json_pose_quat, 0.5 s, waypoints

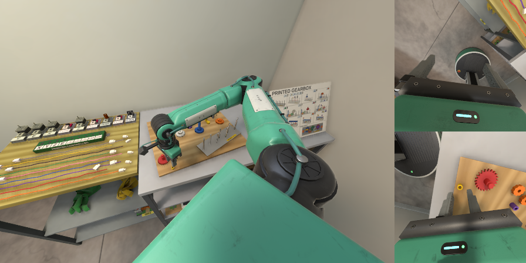R 428 -217 72, 0 1 -100, 100 -1 0, 30. L 534 300 267, 0 0 -100, 0 -100 0, 110. Base. Head -46 44. Camera 112 -59 584, 50 -52 -70, -72 -70 0
{"right": {"position": [0.428, -0.217, 0.072], "rotation": [0.004, -0.709, -0.705, -0.001], "gripper": 0.030}, "left": {"position": [0.534, 0.300, 0.267], "rotation": [0.000, 1.000, 0.000, -0.002], "gripper": 0.110}, "base": [0.000, 0.000, 0.000], "head": [-0.797, 0.767]}

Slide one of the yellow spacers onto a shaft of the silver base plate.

{"right": {"position": [0.428, -0.217, 0.071], "rotation": [0.004, -0.712, -0.702, 0.000]}, "left": {"rotation": [0.000, 1.000, 0.000, -0.001]}}
